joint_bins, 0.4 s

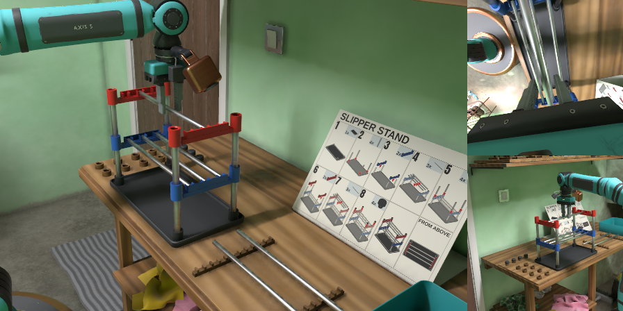R joints -9 -8 95 0 93 77, 561 85 287, -1 0 -100, 93 37 0, 34. Base. Camera 428 -1048 671, 23 88 -41, 97 -25 2

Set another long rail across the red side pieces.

130 129 120 128 134 126 78 128 128 128
